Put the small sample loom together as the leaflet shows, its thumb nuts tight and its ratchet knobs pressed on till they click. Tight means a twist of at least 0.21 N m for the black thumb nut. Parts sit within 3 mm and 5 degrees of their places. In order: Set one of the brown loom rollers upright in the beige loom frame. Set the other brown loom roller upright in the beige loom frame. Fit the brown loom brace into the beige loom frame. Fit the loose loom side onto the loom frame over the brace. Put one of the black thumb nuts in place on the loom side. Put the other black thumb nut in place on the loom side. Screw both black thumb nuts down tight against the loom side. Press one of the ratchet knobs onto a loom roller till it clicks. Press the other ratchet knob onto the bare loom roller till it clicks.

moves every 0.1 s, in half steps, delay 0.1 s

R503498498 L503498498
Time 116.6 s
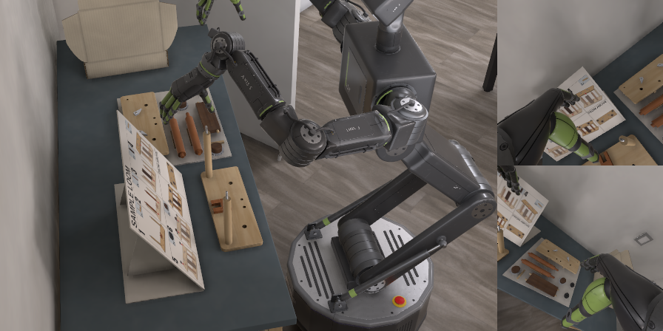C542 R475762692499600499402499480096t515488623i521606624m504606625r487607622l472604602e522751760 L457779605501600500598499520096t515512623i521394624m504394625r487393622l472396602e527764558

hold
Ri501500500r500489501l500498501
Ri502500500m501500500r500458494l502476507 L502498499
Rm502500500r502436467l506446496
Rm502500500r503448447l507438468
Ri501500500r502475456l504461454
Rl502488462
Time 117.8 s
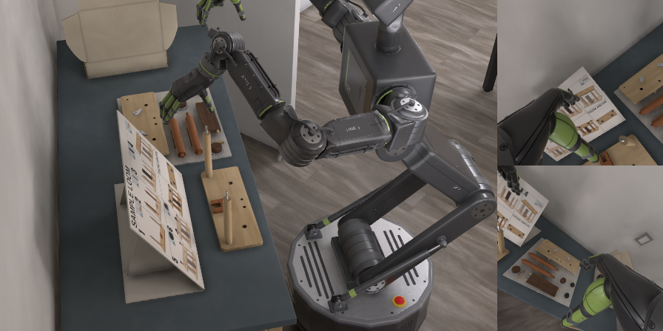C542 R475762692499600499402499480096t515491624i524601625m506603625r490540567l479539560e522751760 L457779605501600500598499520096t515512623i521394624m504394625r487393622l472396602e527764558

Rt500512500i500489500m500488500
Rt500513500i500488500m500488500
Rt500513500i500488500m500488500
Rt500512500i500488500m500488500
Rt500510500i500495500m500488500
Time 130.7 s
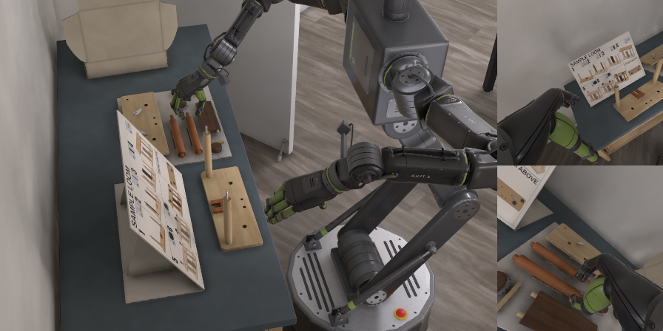C542 R448834673495600499403495475030t515525624i524570625m506570625r490540566l479539560e513765744 L522775518491596526599506512096t515512623i521394624m504394625r487393622l472396602e625739513

R504512505t500505499i500498500m500498500l500500499
R502518506t500499500i500499500m500500501l501500500
R501522504
R502524503r500500501
R502522503
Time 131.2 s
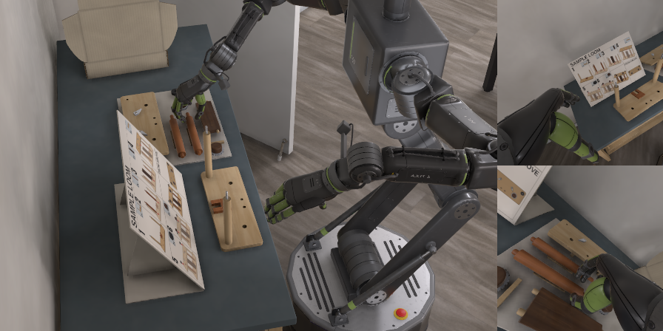C542 R448838674495600499403495475028t515526624i524569625m506569626r490540566l479539560e513767744 L522775518491596526599506512096t515512623i521394624m504394625r487393622l472396602e625739513

R501518502
R501512502
R502508503
hold
Rt500499500
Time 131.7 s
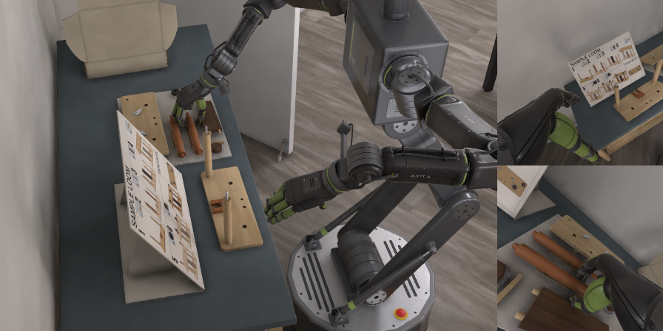C542 R448843674495600499403495475029t515525624i524569625m506569626r490540566l479539560e513769743 L522775518491596526599506512096t515512623i521394624m504394625r487393622l472396602e625739513

Rt500502500i500498500m500496499
Rt500504500i500496500m500494499
hold
Rt500504500i500496500m500501500
Rt500503500i500502500
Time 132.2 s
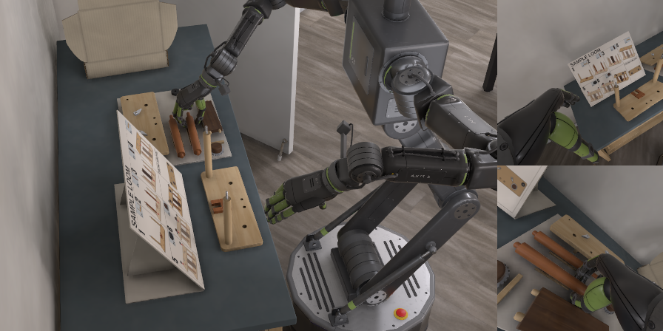C542 R448843674495600499403495475022t515528624i524566625m506565625r490540566l479539560e513769743 L522775518491596526599506512096t515512623i521394624m504394625r487393622l472396602e625739513

Rt500501500i500499500m500499500
Rt500508498i499494499m500494499r500501498l500500498
Rt501516495i499490498m500489497r500500497
Rt502520493i499488497m500489496l500500497
Rt502520493r500500497
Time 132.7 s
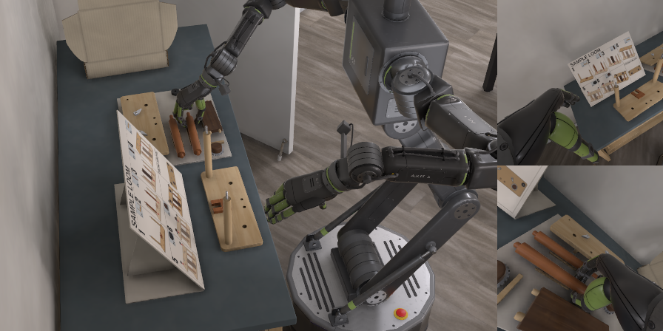C542 R448843674495600499403495475018t516531624i524565625m506565625r490540564l479539557e513769743 L522775518491596526599506512096t515512623i521394624m504394625r487393622l472396602e625739513

Rt502521493i498488497m499489496r500500497l501500497
Rr500500497
Rr500500497l501501498
Rr500500497l500500498
R501494502
R501488502i499489496r500501498l500500498
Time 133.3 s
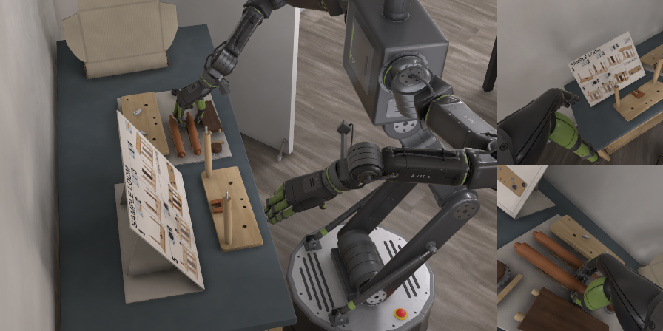C542 R448842674495600499403495475018t515531624i523565626m506564625r490540560l479540554e513769743 L522775518491596526599506512096t515512623i521394624m504394625r487393622l472396602e625739513

R502476499500500503500
R500468497499496506500
R501462492499490508500r500501499l500501499
R502462486498484511500
R502462479498478517500
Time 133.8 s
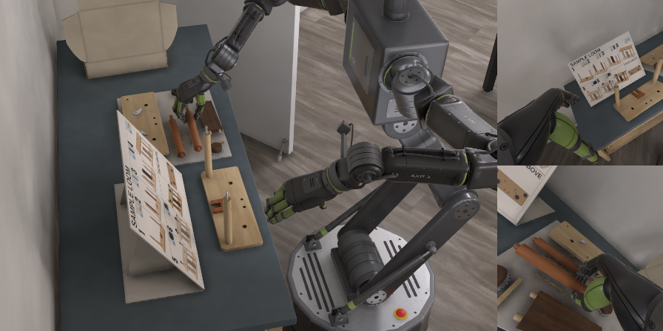C542 R448836673491600498404491472018t515531624i524564625m506564625r490541558l479540552e514767745 L522775518491596526599506512096t515512623i521394624m504394625r487393622l472396602e625739513

R502464476497474522500r499501499l500501499
R505466476497472522500
R508466474497470522500
R508464474497472522500
R510466473497472522500
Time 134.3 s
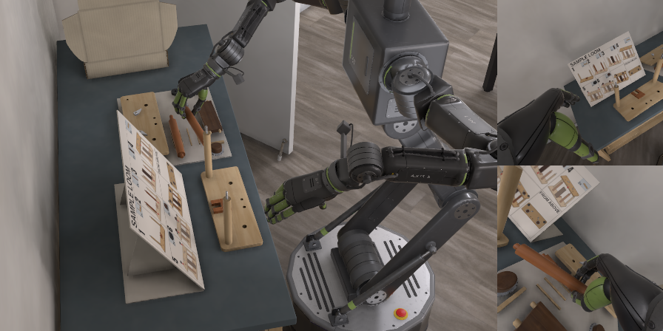C542 R448826665472596491420472448018t515531624i524564625m506564625r490542556l478542551e517766748 L522775518491596526599506512096t515512623i521394624m504394625r487393622l472396602e625739513

R511466474497472522500e506492508
R513464473497472522500
R514462472497472522500
R517464470497472522500
R517464470498472524500
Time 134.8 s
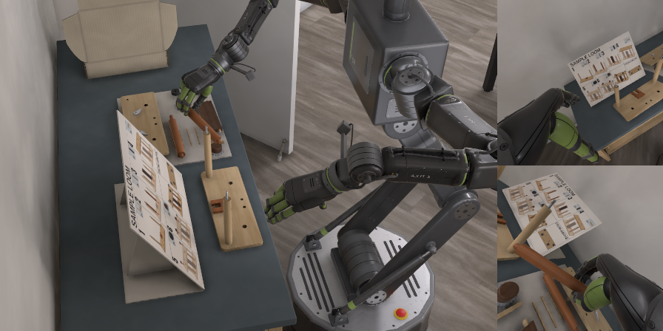C542 R450817658457588481441457432018t515531624i524564625m506564625r490542556l478542551e518765750 L522775518491596526599506512096t515512623i521394624m504394625r487393622l472396602e625739513

R520464470499472523500
R522466469498472521500
R523464468497472522500
R525466467497472522500
R525466464498472524500
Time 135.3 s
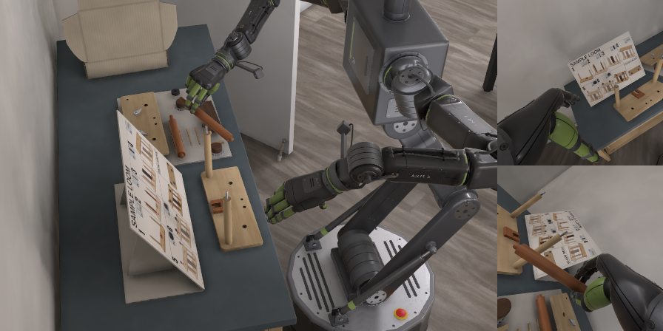C542 R455807648446578467472447420018t515531624i524564625m506564625r490542556l478542551e519765750 L522775518491596526599506512096t515512623i521394624m504394625r487393622l472396602e625739513

R527466463498472524500
R530468460497474522500
R532470459497474522500
R533470458498474524500
R534472455497474527500
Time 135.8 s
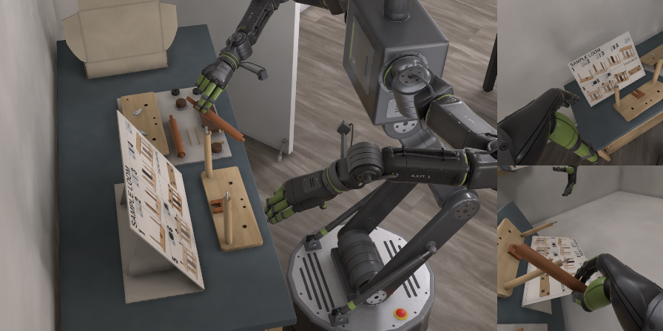C542 R462799636441564452505443418018t515531624i524564625m506564625r490542556l478542551e517768748 L522775518491596526599506512096t515512623i521394624m504394625r487393622l472396602e625739513

R534474452496474525500
R536478448496474525500
R537482445497476527500
R538488444497478527500
R540490440496478528500
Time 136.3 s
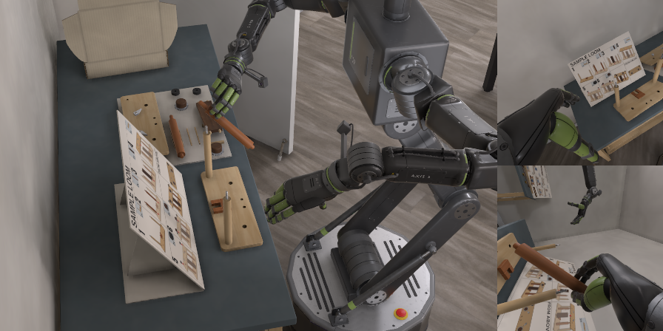C542 R472792621440548436538447424018t515531624i524564625m506564625r490542556l478542551e513773742 L522775518491596526599506512096t515512623i521394624m504394625r487393622l472396602e625739513

R538494437497480530500
R537498435497482530500
R536506431497484532500
R535512429497486532500
R532518426498488534500
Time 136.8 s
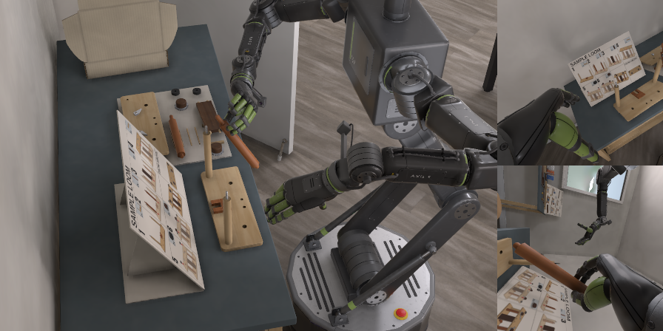C542 R483792600442528424567463436018t515531624i524564625m506564625r490542556l478542551e507783724 L522775518491596526599506512096t515512623i521394624m504394625r487393622l472396602e625739513

R531524425498490534500
R528530424501492534500
R526536424501496534500
R519536428499498533500
R517536435500498530500
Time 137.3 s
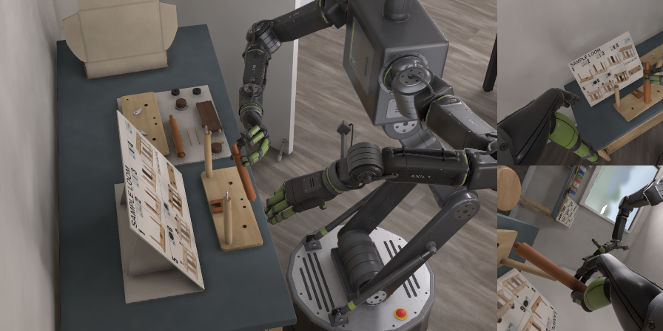C542 R489798580442510419579485441018t515531624i524564625m506564625r490542556l478542551e506792708 L522775518491596526599506512096t515512623i521394624m504394625r487393622l472396602e625739513

R513526453501500522500
R507516472501500514500
R503506488500500507500
hold
hold
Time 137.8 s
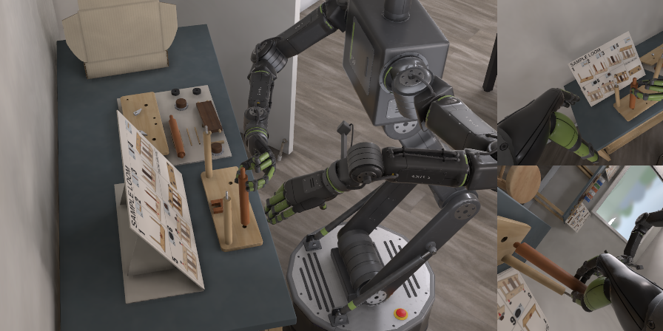C542 R492805568441500419581500441018t515531624i524564625m506564625r490542556l478542551e509799696 L522775518491596526599506512096t515512623i521394624m504394625r487393622l472396602e625739513

R502498503
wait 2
R501500504501500502500
R501504504
R502508506502500503500
R504510505502500503500
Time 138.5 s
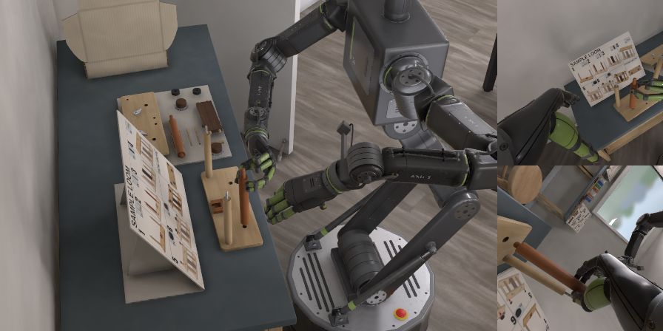C542 R492805568441500419581501441018t515531624i524564625m506564625r490542556l478542551e509798696 L522775518491596526599506512096t515512623i521394624m504394625r487393622l472396602e625739513

R502508506502500503500
R504506505
hold
hold
hold
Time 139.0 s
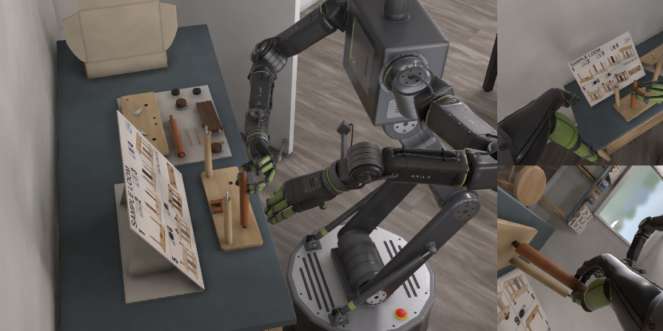C542 R492808569441501419581503441018t515531624i524564625m506564625r490542556l478542551e509799697 L522775518491596526599506512096t515512623i521394624m504394625r487393622l472396602e625739513

hold
hold
R501500502
R500504503
R500506503
R502506503
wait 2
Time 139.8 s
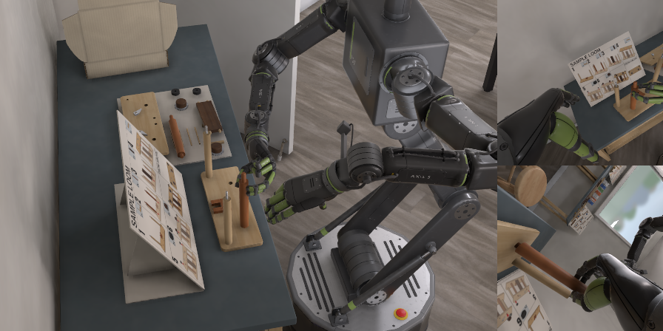C542 R492810569441501419581503441018t515531624i524564625m506564625r490542556l478542551e511800697 L522775518491596526599506512096t515512623i521394624m504394625r487393622l472396602e625739513

R501498502
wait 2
R501500502
R501504502
R501504504
R501504504
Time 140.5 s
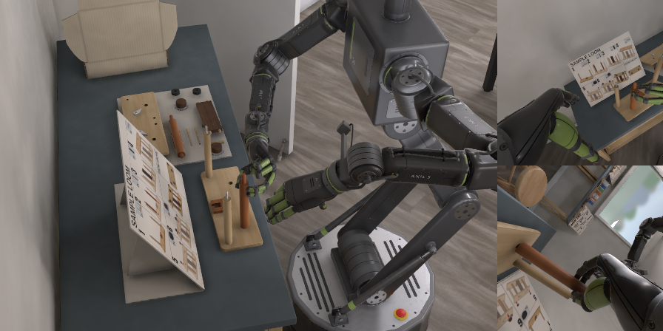C542 R492811569441500419581503441018t515531624i524564625m506564625r490542556l478542551e512801696 L522775518491596526599506512096t515512623i521394624m504394625r487393622l472396602e625739513

hold
R501500502
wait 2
Rt501516495i499492498m500492497r500501499
Rt500505499i500497499m500497499r500501500
Rt500499500i500501500m500501500r500499500
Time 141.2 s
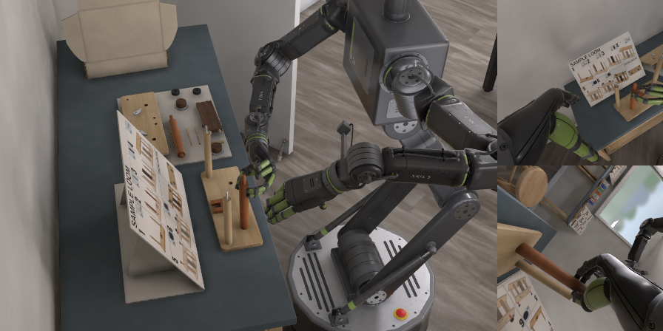C542 R492811569441501419581503441018t515531624i524564625m506564625r490542556l478542551e512802696 L522775518491596526599506512096t515512623i521394624m504394625r487393622l472396602e625739513

Rt500497500i500503500m500503500r500499500
Rt500496500i500505500m500505500
R501498502498500501500t500489500i500512500m500511500r500499504l500498504
Ri500508500m500509500l500499503
R502498503t500493500r500499507l501498506
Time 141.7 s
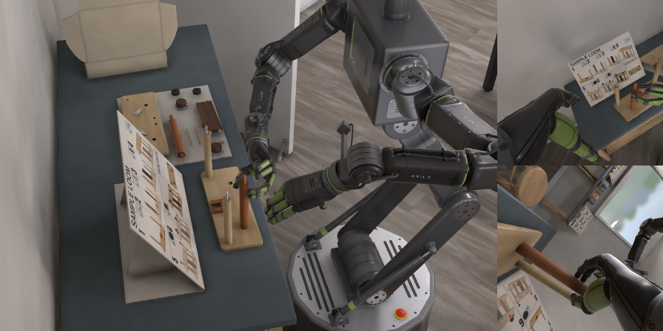C542 R492811569441500419581503441039t515520624i524575625m506574625r490541559l478540554e513802696 L522775518491596526599506512096t515512623i521394624m504394625r487393622l472396602e625739513

R506496508
R510498517r500500504l500500503
R517498530499502498500r500500502l500500502
R522498543499504496500t500505500i500495500m500495500r500500502l500500502
R517502560498508491500r500500502
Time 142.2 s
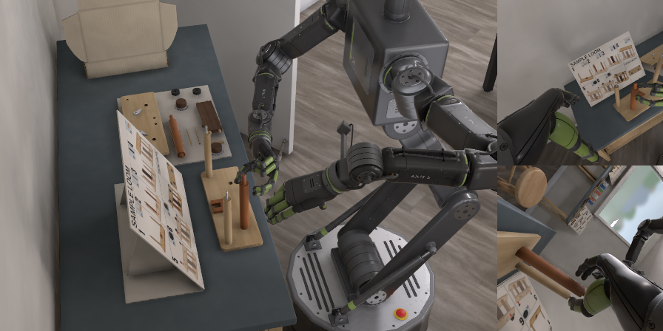C542 R494811573440500420580502440042t515518624i524575625m506576625r490540565l478540558e513803700 L522775518491596526599506512096t515512623i521394624m504394625r487393622l472396602e625739513

R506504572495512484500t500505500m500495500
R494506579493518478500t500506499i499497499m500498499r500501500
R486508582491522474500t500499500i500499500m501500500r500500501
R481508579490522473500t500506499i500496500m500496499r500500499l501500499
R477508577491522472500t500499500i500501500m500501500r500499500l501500500
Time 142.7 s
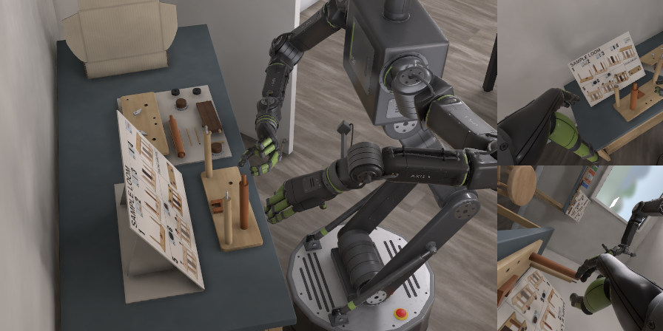C542 R493814594430509429569484429031t515524624i524569625m506571625r490540566l478539559e523807717 L522775518491596526599506512096t515512623i521394624m504394625r487393622l472396602e625739513

R474508572491524472500t500499500i500501500m500500501
R471508569491524472500m500501501
R470508567493524473500
R468508564493522473500
R465508561493522470500
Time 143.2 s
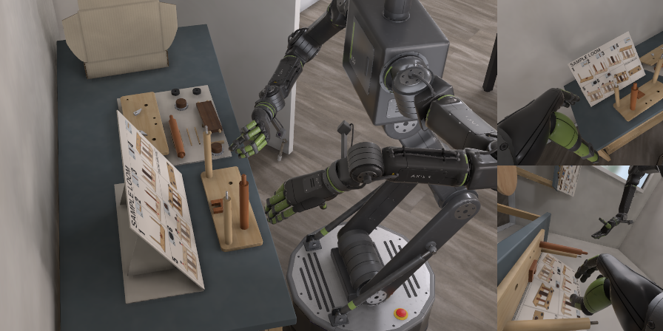C542 R485817614421524444545463419031t515524624i524570625m506570626r490540566l479539559e538810730 L522775518491596526599506512096t515512623i521394624m504394625r487393622l472396602e625739513

R465508556493524470500
R462508553491524472500
R461508551493524473500e507490520
R461508549494524472500e497484520
R462506546494524472500
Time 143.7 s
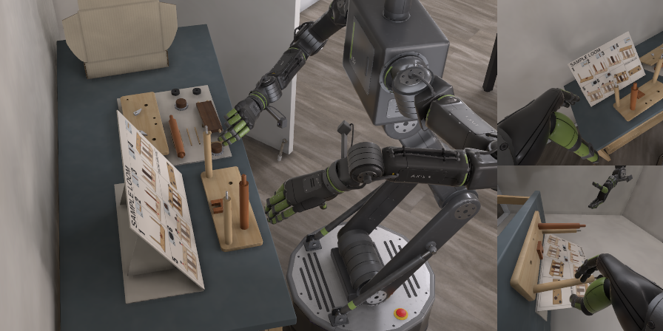C542 R474821630420545461511448416031t515524624i524570625m506570626r490540566l479539559e543807737 L522775518491596526599506512096t515512623i521394624m504394625r487393622l472396602e625739513

R461508544494524472500
R459508543494524472500
R460508540494524472500
R461508539494524472500
R461510539494524472500
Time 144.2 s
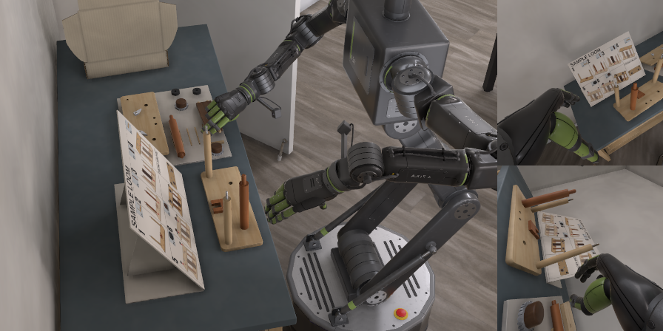C542 R464824641427563474481444419031t515524624i524570625m506570626r490540566l479539559e540804740 L522775518491596526599506512096t515512623i521394624m504394625r487393622l472396602e625739513

R462510536493524473500
R461508534494526475500
R462508533495526474500
R464508532494524472500
R464510532495526474500
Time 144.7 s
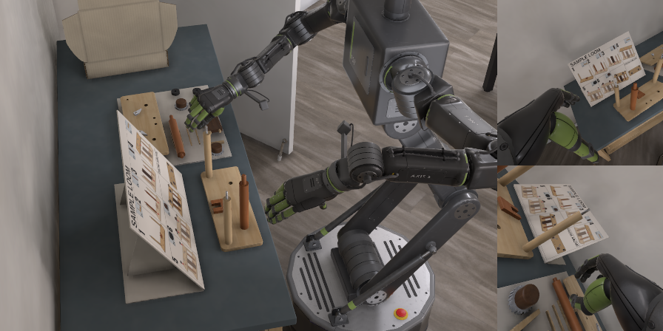C542 R453827651442580486446449433031t515524624i524570625m506570626r490540566l479539559e534800740 L522775518491596526599506512096t515512623i521394624m504394625r487393622l472396602e625739513

R464508529494526475500
R466508528494526475500
R467508527494526475500
R470510527494528475500
R470510527494528475500
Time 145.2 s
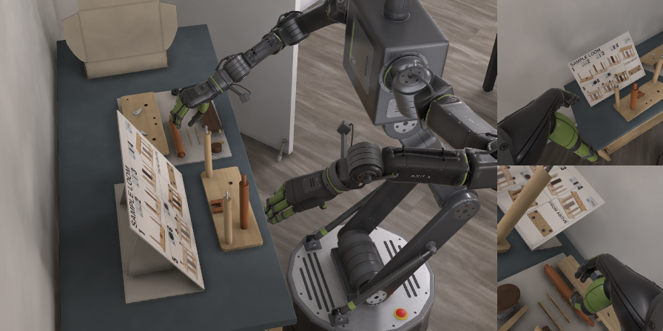C542 R445831658459591493423461450031t515524624i524570625m506570626r490540566l479539559e529799737 L522775518491596526599506512096t515512623i521394624m504394625r487393622l472396602e625739513

R471510524495526476500
R473508525494526479500
R478506521496522481500e479494486
R485504516496516485500
R493502510497512492500
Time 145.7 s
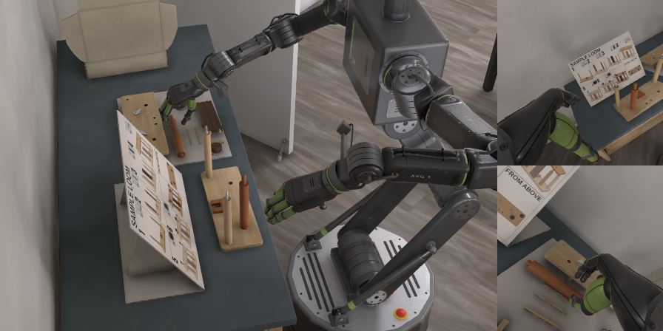C542 R438834664477597495407477472031t515524624i524570625m506570626r490540566l479539559e524799732 L522775518491596526599506512096t515512623i521394624m504394625r487393622l472396602e625739513

R498500507499506496500
R500498503
hold
hold
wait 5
R502502503t500502500i500499500m500498499
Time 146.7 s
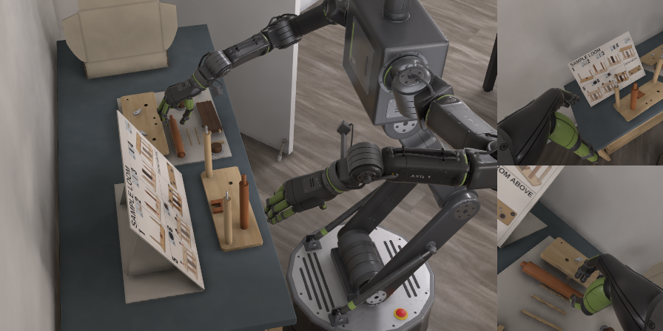C542 R438834665480598495405479476031t515524624i524570625m506570626r490540566l479539559e522798730 L522775518491596526599506512096t515512623i521394624m504394625r487393622l472396602e625739513

R501508502t501507499i500497500m500496499r500501498l500500499
R501514502t500502500i500499500m500498499r500501500l500500501
R501520502t500499500m500501500
R501522502r500500501l500500501
R501524502
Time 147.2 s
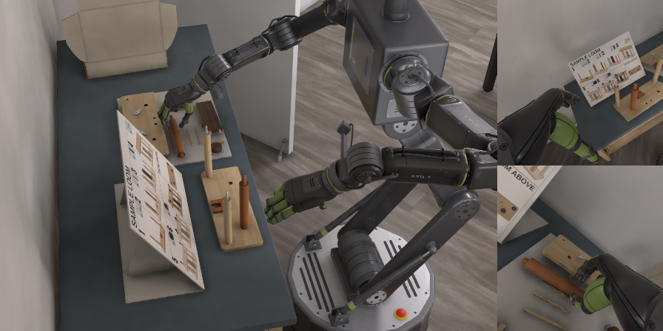C542 R438838665480598495405479476027t515526624i524569625m506568625r490541566l479539560e523800730 L522775518491596526599506512096t515512623i521394624m504394625r487393622l472396602e625739513

R502522503
R502518503
R501514502
R501516502499500498500t500504500i500496500m500497501
L497498502
